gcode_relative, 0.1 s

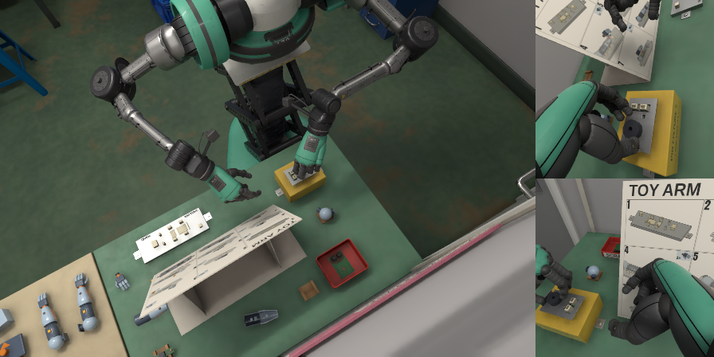R 404 -261 152, 1 65 -76, 100 -1 0, 26, tips 15 18 124, 15 76 125, 6 43 74, -10 40 66, -21 39 59. L 409 -94 105, 0 1 -100, -60 80 0, 32, tips 15 -23 124, 24 -70 125, 6 -70 125, -10 -40 66, -22 -39 60. Base. Camera 789 -367 1070, -38 15 -91, 49 87 -6

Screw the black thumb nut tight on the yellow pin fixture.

T1 G91 G1 X0.0 Y0.0 Z0.0 A0.0 B0.0 C0.0 S26.3
T2 G91 G1 X-0.1 Y0.4 Z-0.7 A0.0 B-0.1 C11.9 S31.6
